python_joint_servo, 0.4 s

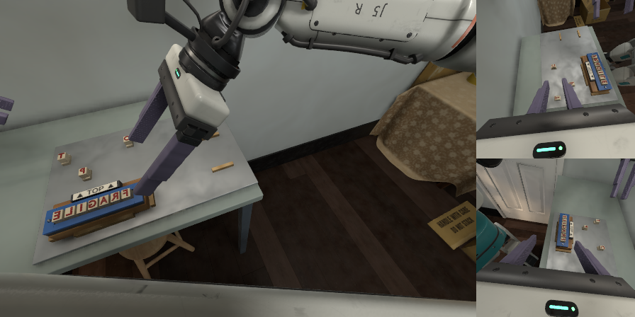R joints 99 13 -87 99 -56 56 -37, 316 167 196, -30 64 -71, 90 43 0, 100. L joints -8 124 -23 76 -4 77 -103, 420 487 194, 29 -60 -74, -90 -43 0, 34. Torso joints 283. Base. Camera 143 4 443, 59 3 -80, 5 -100 0
right.servo_j([1.727, 0.235, -1.515, 1.722, -0.972, 0.973, -0.637])
right.gripper.move(0.100)
left.servo_j([-0.147, 2.157, -0.407, 1.326, -0.068, 1.340, -1.798])
left.gripper.move(0.034)
torso.move(0.283)
base.move(0.000, 0.000, 0.000)

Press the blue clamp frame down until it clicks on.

finish()
